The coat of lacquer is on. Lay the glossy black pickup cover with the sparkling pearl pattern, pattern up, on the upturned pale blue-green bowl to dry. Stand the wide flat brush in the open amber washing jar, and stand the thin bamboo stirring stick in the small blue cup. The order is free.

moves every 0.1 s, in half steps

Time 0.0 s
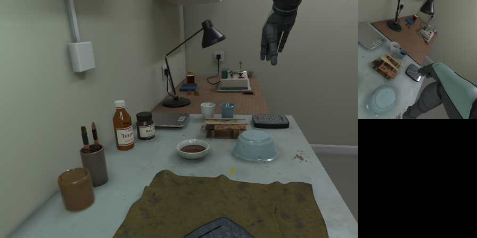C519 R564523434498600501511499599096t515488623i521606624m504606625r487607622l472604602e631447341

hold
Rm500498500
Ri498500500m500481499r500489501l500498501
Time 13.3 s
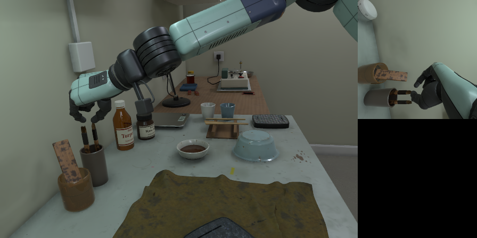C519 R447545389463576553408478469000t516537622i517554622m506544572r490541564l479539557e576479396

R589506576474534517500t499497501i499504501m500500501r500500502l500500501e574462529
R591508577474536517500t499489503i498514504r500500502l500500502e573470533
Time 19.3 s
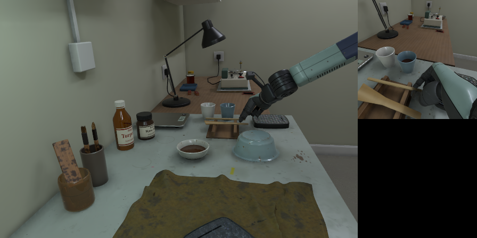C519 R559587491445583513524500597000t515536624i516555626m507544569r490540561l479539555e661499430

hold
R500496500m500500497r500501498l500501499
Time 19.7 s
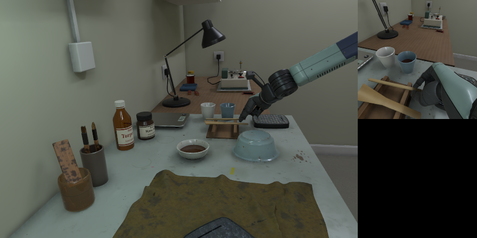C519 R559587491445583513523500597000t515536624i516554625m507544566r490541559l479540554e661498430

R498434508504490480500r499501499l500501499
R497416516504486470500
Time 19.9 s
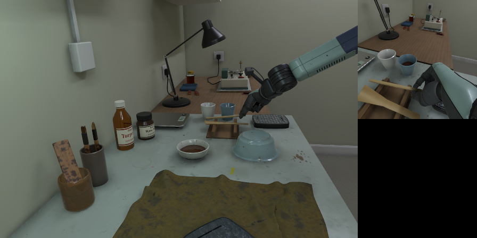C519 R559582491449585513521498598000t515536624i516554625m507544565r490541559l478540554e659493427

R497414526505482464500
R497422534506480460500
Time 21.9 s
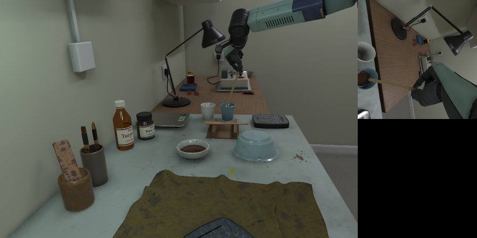C519 R561543520544586525458495591000t515536624i516554625m507544565r490542558l478541553e628484426

hold
hold
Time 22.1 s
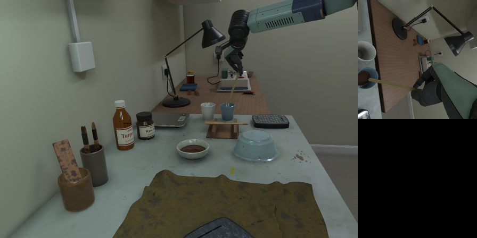C519 R561544520544586525458495590000t515536624i516554625m507544565r490542558l478541553e628484426

hold
R500514502502500502500e505508505
R498530500504502503500e505510507
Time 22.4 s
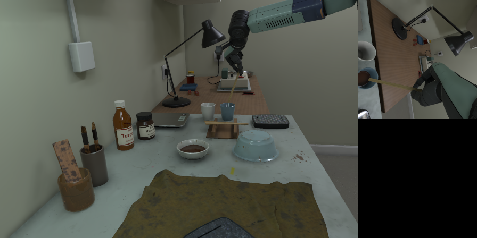C519 R561544520544586526458495590000t515536624i516554625m507544565r490542558l478541553e628484426

R494550499504502503500e500514510
R491562496e494516511
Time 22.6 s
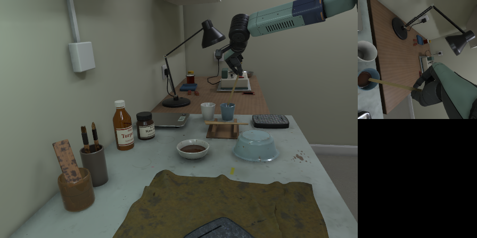C519 R561547521543586527458493591000t515536624i516554625m507544565r490542558l478541553e628485427

R489568496e491520515
R489566494502500500500e491520515
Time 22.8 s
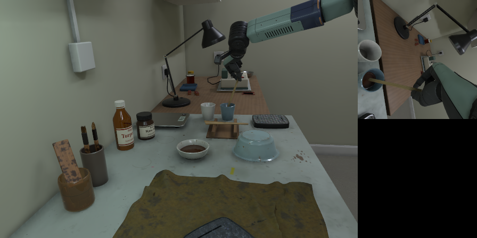C519 R560553520543586527459493591000t515536624i516554625m507544565r490542558l478541553e627487428

R491554494
R493542495
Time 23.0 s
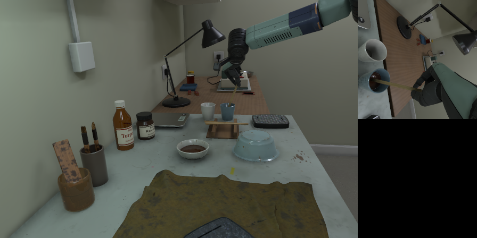C519 R559558520543586527459492591000t515536624i516554625m507544565r490542558l478541553e627488429

hold
hold
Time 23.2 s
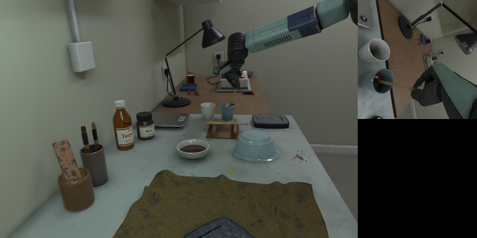C519 R559561519543586527459492591000t515536624i516554625m507544565r490542558l478541553e626489430

R500502500
hold
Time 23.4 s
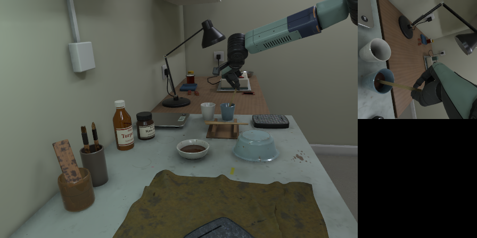C519 R559561519543586527459492591000t515536624i516554625m507544565r490542558l478541553e626489430

hold
hold
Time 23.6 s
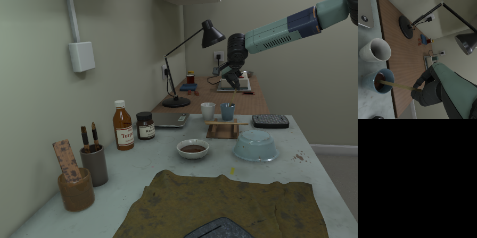C519 R559561519543586527459492591000t515536624i516554625m507544565r490542558l478541553e626489430

Rt501504499i500497499
Rt500499500i500499500
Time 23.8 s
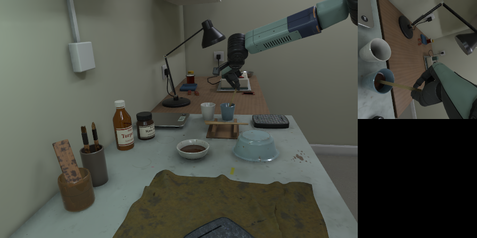C519 R559561519543586527459492591000t515536624i516555625m507544565r490542558l478541553e626489430

Rt500498500i500502500
Rt500496500i500504500
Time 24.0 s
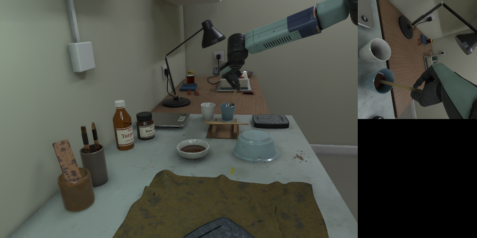C519 R559561519543586527459492591000t515534624i516555626m507544565r490542558l478541553e626489430

Rt500494500i499508500m500500502r500500502l500500502
Rt500495500m500500505l501499504
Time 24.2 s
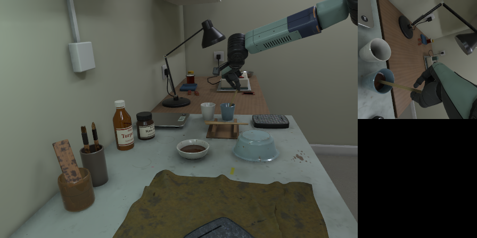C519 R559561519543586527459492591003t515533624i516557625m507544565r490542558l478541553e626489430

Rt500499500
Rt500501500m500501504r500500502l500500502
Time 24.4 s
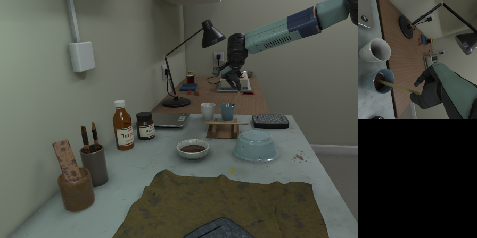C519 R559561519543586527459492591009t515529624i515562626m507544568r490541560l478540556e626489430

Rm500500502r500500502l500500502
Rm500500502
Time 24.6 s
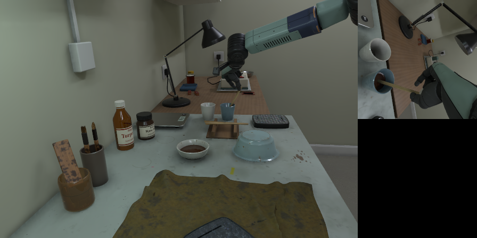C519 R559561519543586527459492591009t515530624i515563626m507544571r490541562l478540557e626489430

Rm499500502r500500502
Rm499500502r500500502l501500501
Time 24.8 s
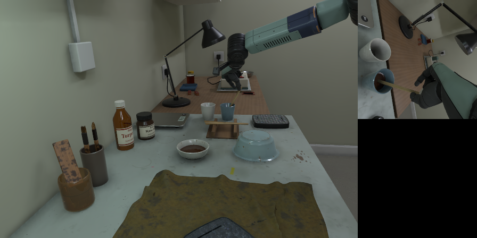C519 R559561519543586527459492591008t515530624i515563626m507544572r490542562l478540558e626489430

Rm500500502r500500502
Rr500500502
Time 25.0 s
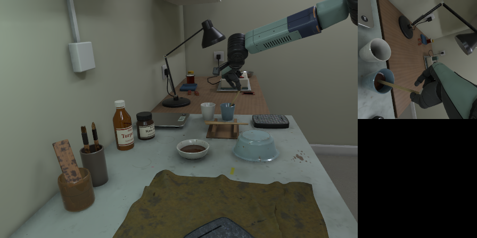C519 R559561519543586527459492591008t515530624i515563626m506544573r490541564l479540559e626489430

R498492500500500502500t500489500i500511500m500500501l500499501
R496474497499502504500t500477500i500523500r500499501
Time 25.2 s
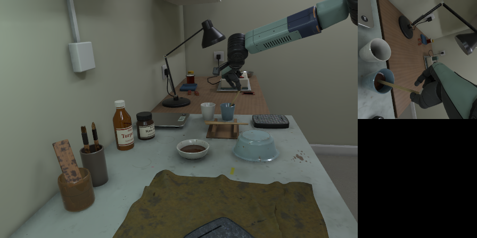C519 R559561519543586527459492591011t515529624i515565626m506544574r490541565l479540559e626489430

R498450491498508510500t500467500i499533500
R503426482497512516500t500467499i500532498r500499501
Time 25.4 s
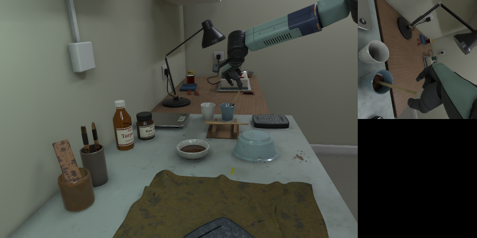C519 R558558519541587526460491591039t515510625i515585627m506544574r490541565l478539559e626488429

R522428470495518524500e540460471
R546456460494522529500t500489498e563458468
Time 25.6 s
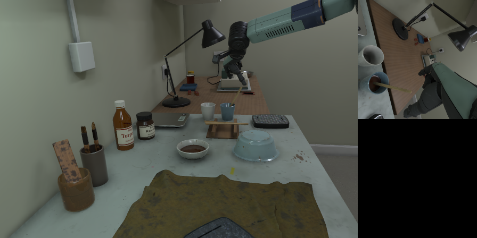C519 R559551517537590524465490593067t515491624i515603625m506544574r490540566l478539560e629484426

R566494454493526533500e578462466
R573522451493526535500
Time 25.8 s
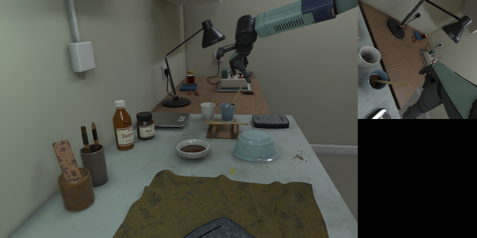C519 R563549514532593521471489595071t515489623i515605624m506544574r490540566l478539560e635481423

R572540453493526535500
R570550455491526535500
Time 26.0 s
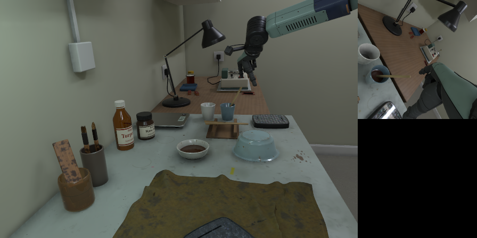C519 R569552509523596517479488597071t515488623i515605624m506544574r490540566l478539560e642478420

R568558456491526535500e567486472
R565562458491526535500e564492476
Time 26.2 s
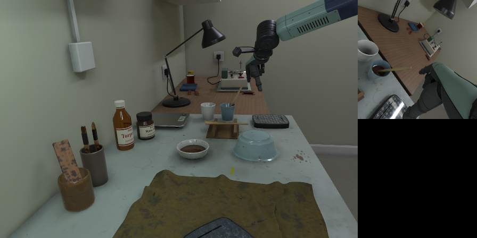C519 R576558504512599512490489599071t515488623i515605624m506544574r490540566l478539560e647476418

R561566461493526535500e559498481
R556572464493526535500e554502484
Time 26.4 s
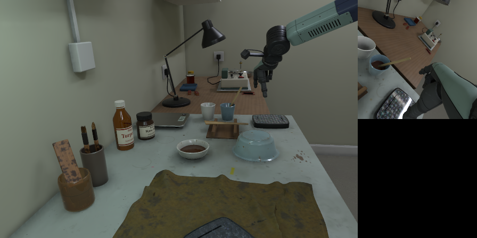C519 R579562502505599510497490599071t515488623i515605624m506544574r490540566l478539560e653475416

R551578467493526533500e547508491
R547584470494524531500e543516500
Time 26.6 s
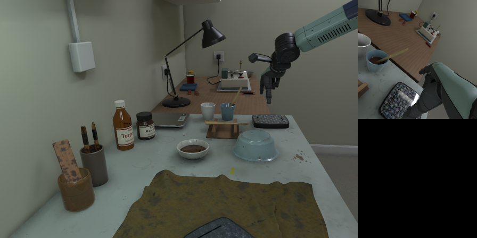C519 R585570498492599508508492599071t515488623i515605624m506544574r490540566l478539560e657476415

R537578477495520526500
R523566486496514520500
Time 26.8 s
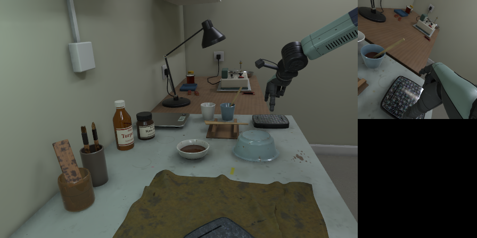C519 R588577495485599508515495599071t515488623i515605624m506544574r490540566l478539560e660478415

R509546494
R502526498
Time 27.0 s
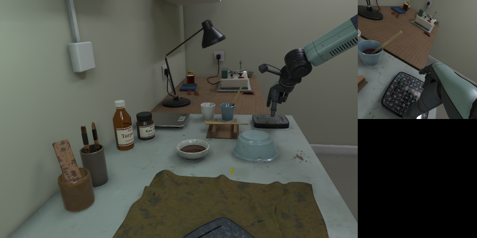C519 R589581495481598507518496598071t515488623i515605624m506544574r490540566l478539560e661480416

hold
hold
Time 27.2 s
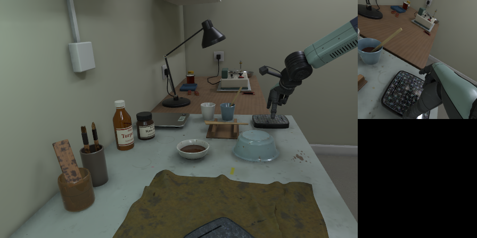C519 R589583495480598507518497598071t515488623i515605624m506544574r490540566l478539560e661480417

hold
hold
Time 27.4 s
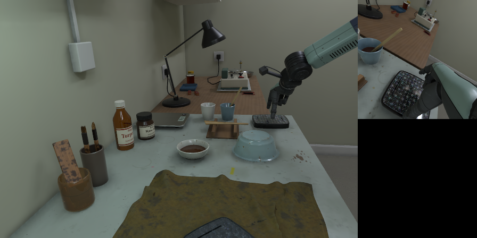C519 R589583495480598507518497598071t515488623i515605624m506544574r490540566l478539560e661480417

hold
Rt500499500i500501500
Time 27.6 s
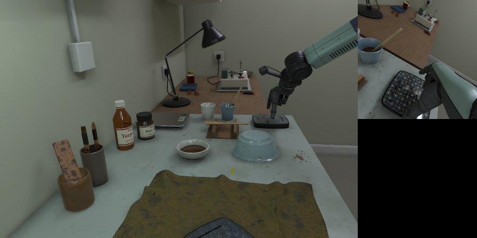C519 R589583495480598507518497598071t515488623i515605624m506544574r490540566l478539560e661480417

Rt500495498i501507497m500502509r500500503
Rt499487494i503511495m498520531r499504520l501498509
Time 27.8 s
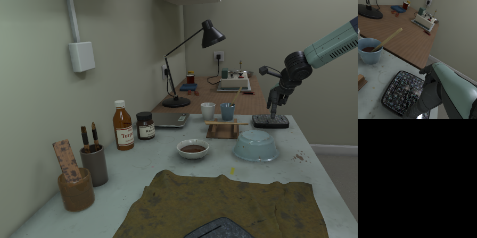C519 R589583495480598507518497598074t515486623i515606624m506544576r490540567l478539560e661480417

Rt499482489i505523486m497557540r497536546l498514537
Rt501481486i505523484m498580524r494575540l493554543
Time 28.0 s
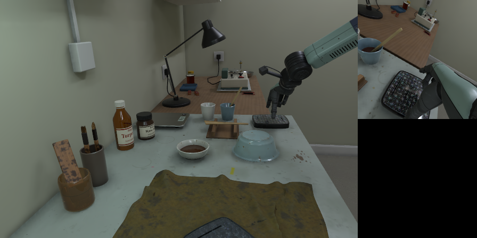C519 R589583495480598507518497598086t514480620i517610622m505552595r489541578l479537565e661480417

Rt505487488i503515488m500563505r499578520l489584516
Rt503493493i502507492m501533494r501560493l491572489
